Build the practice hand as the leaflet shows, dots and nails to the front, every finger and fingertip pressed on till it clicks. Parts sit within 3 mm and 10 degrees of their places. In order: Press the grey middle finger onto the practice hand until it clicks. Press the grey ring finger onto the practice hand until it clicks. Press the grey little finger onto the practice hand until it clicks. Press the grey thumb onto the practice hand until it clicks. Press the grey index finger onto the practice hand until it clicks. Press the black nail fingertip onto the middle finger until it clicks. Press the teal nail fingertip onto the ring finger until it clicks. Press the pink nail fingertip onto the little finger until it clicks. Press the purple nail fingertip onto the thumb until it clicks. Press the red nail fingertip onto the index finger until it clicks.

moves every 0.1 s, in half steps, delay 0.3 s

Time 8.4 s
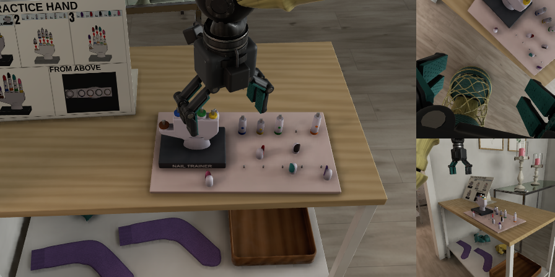C548 R506637387500600499591500542112e616544354

hold
R505504504
R515510513500502500495
R531524529500510500500
R548536547500522500489
R560546557500538500500e527508507
R567550561500554500487e525504502
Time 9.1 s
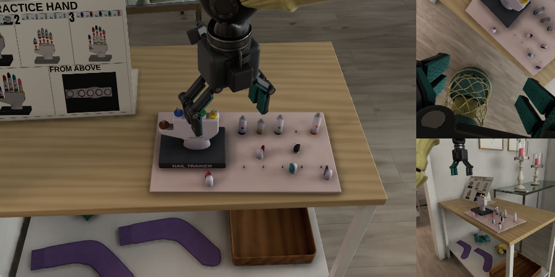C548 R509640390500600499592500539107e618544354

R566550563500566500500e514498496
R566550563502570501487e507494492
R564550562502570501500e501494492
R567550561500570500488e494496494
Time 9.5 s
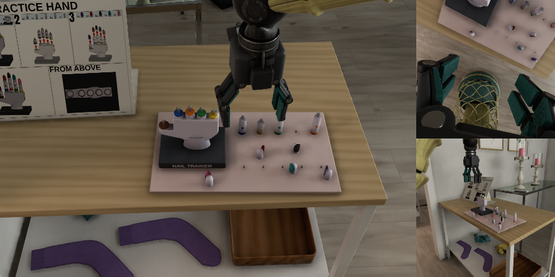C548 R523651403500600499600500502086e623545355

R567550561501570498500e488498498
R564550562503570499487e485500501
R564552562503570499500e481502507
R564552562500570500488
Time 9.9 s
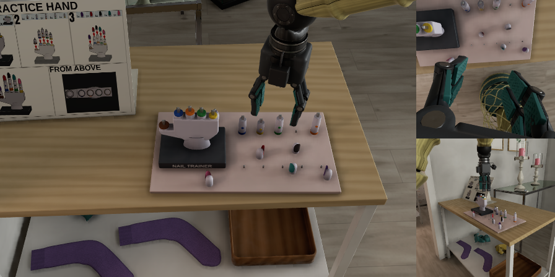C548 R537662417500600499588500452065e622545355

R565552561500570500500
R565552560503570499489
R565554561503568499500e472514523
R564556562501566498495e478522531
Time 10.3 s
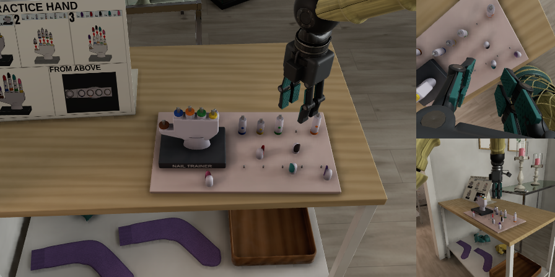C548 R551673430499600499551499414043e618546357

R563556560500554500500e483528532
R555552551502538501500e492528533
R540540538503522499500e499524529
R524528522e500518521
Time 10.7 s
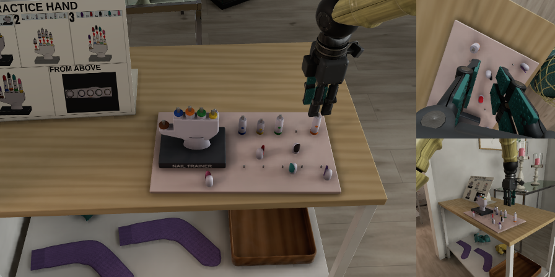C548 R565685443500600499506499400029e614551363

R512518510
R501506503502500501500
hold
R498498499
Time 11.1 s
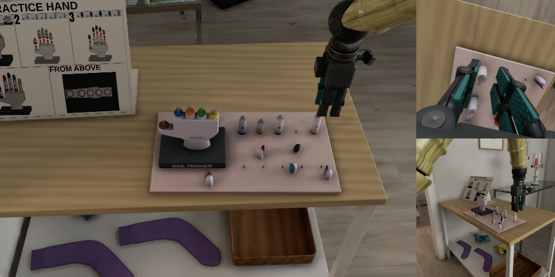C548 R571692449500600499496499400029e614555368

hold
hold
hold
R498498499
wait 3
R499504497500498500500
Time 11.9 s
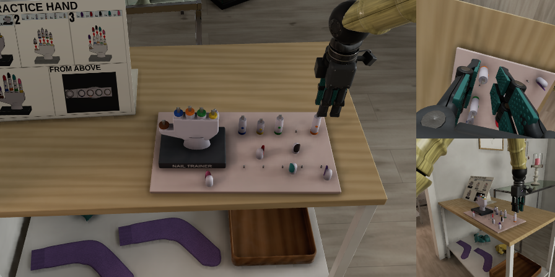C548 R571692449500600500496500400029e614555368

R498510499
R498518499500498500500
R498522499
R500524500
R500520500
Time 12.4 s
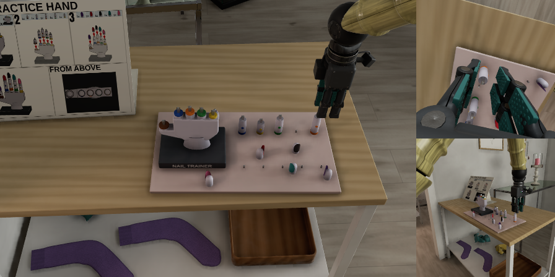C548 R571694449500600500497500400029e614556369

R500518500
R499516497
R498512499
R500508500
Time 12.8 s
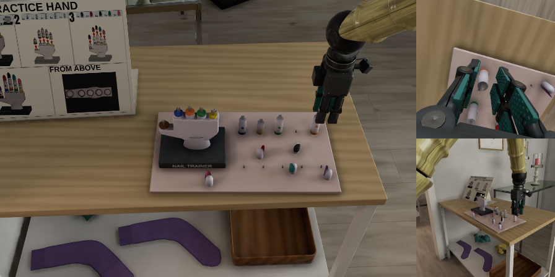C548 R571698449500600500498500400029e612558371

R500504500
R500502500
R498500499501500498471
hold
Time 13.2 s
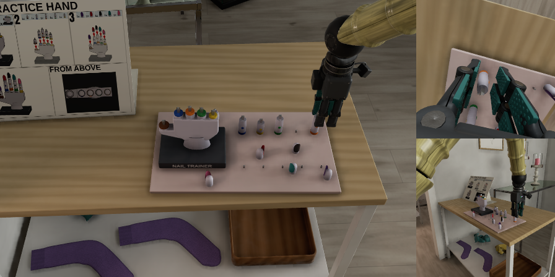C548 R571701449500600500498500400029e611559372

hold
hold
hold
R500500500
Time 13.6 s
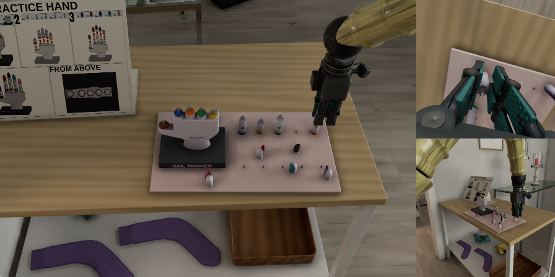C548 R571701449501600500498500400017e610559372

hold
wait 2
R500484500
R496466499e512486487
R475444494e505478478
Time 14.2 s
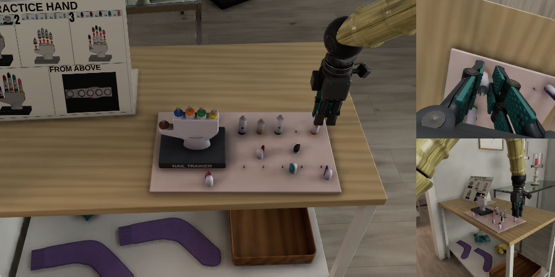C548 R571701449500600500498500400017e611559372

R451432489e484474472
R425426486
R405428480
R393432479
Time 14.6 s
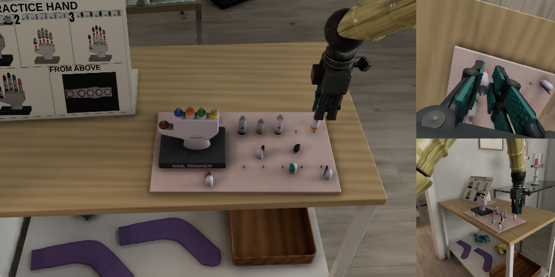C548 R567693449500600501498501400017e610554368

R391436480499498502500e447484475
R389442479e450490480
R389444479e445494480
R387448479e439496481
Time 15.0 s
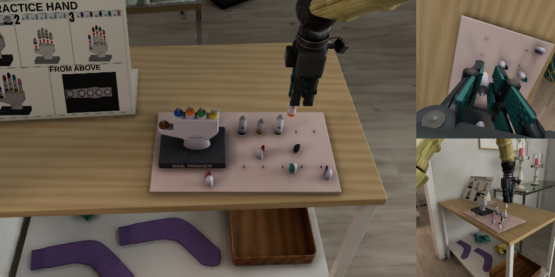C548 R547678445501600501498501400017e598549361

R383450478500498500500e436500484
R383456479e431506484
R383462479e431510486
R391474480e436514490
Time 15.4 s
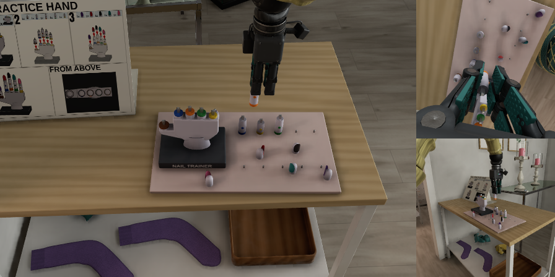C548 R523666440500600500498500400017e585548356

R407486483e443516494
R439504487e460516500
R468514494e478512503
R488510498e492506504
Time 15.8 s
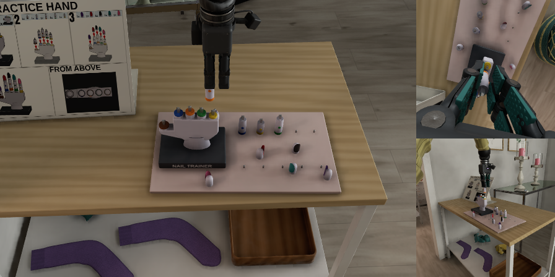C548 R499659436501600500499500400017e570551354

hold
R500500500
hold
hold
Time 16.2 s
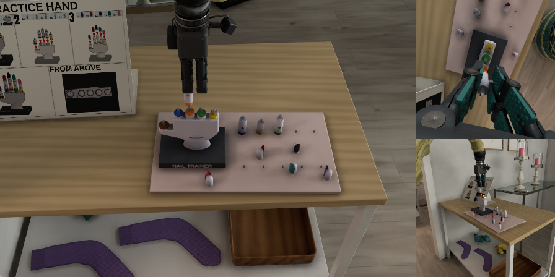C548 R492661435501600500499500400017e567553354

hold
hold
R503500499
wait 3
R501500504
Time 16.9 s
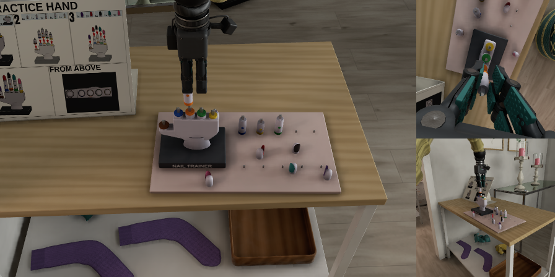C548 R493661435500600500499500400017e568553354

R502500507498502499500
R501504504
R500506500
R499508497
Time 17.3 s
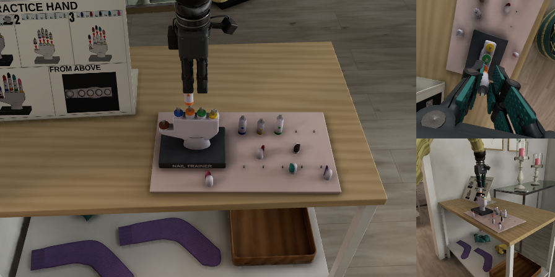C548 R493661435500600500499500400017e568553354

R501506498
R500508500
R500508500
R500508500
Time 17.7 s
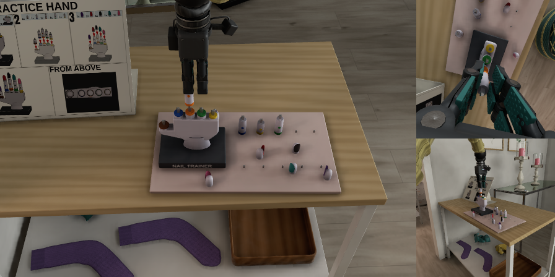C548 R493662435501600500498500400017e567554355

R500506500
R500508500
R501510498
R501512498
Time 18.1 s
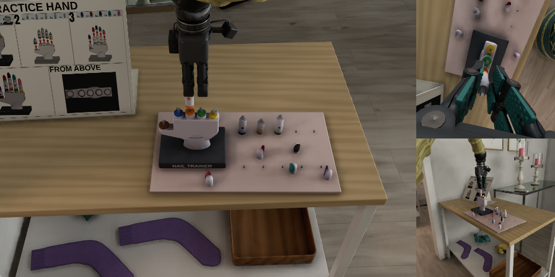C548 R493664436501600499498499400017e567554355

R500514500
R498516499
R498518499
R500520500
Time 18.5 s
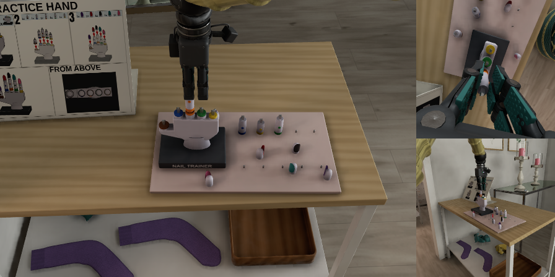C548 R493667435501600500498500400017e566555356

R500524500
hold
hold
R500514500
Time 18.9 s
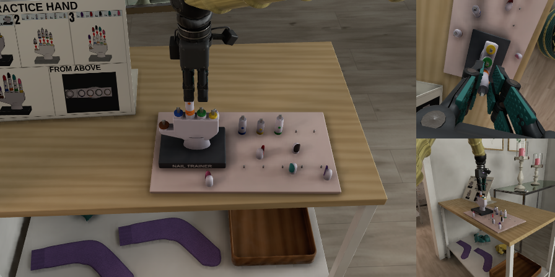C548 R493668436499600500498500400017e566555357

R500506500
R500500500e501502503
R500496500
hold
hold
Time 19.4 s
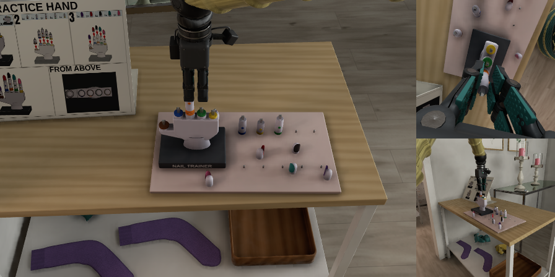C548 R493668436500600500498500400017e566555356

R500496500500500500510
hold
hold
hold
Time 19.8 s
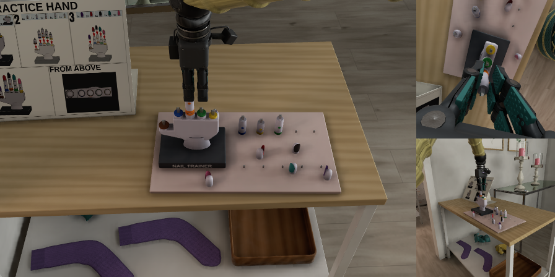C548 R493667436501600500498500400019e566555357

hold
hold
R499484497
R501470498
R512464502
